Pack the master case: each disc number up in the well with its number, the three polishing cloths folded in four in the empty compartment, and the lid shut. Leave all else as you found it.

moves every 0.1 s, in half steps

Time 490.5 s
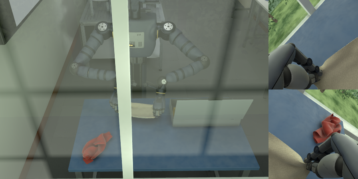C537 R472795581500600500478500403000t515542625i526549625m505548625r490543556l478542551e401745633 L531795570499600499523501597000t516459625i525455624m506449626r490457556l478458551e610733628

R497456478500488500500 L506454498502494499500
R499452477500488500500 L505450496500494500500
R501446477500486500500 L505446494500494500500
R501444477499486498500e492464486 L504444493500494500500
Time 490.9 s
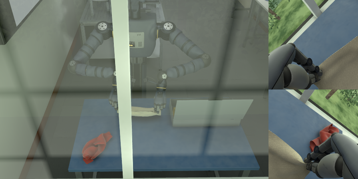C537 R471786577499600500486500401000t515542625i526548625m505548625r490543556l478542551e399740631 L532786569499600500519500598000t516459625i525455624m506449626r490457556l478458551e611730627

R501442475500486500500 L504442493500494500500
R501442475500488500500 L504444493499494498500e501472489
R501444477500488500500 L505444490499494498500e498470488
R501446477500490500500 L505444488500494500500
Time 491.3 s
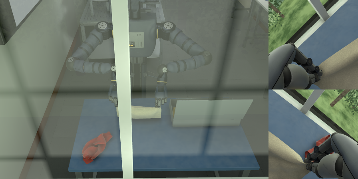C537 R472772571500600500497500400000t515542625i526548625m505548625r490543556l478542551e398732627 L534772567500600500513500599000t516459625i525455624m506449626r490457556l478458551e612724625

R501446475500492500500 L503446489
R501446475500492500500 L502448487502498499500
R501450477500494500500 L501450483502498499500
R501452477500496500500 L501450481500498500500
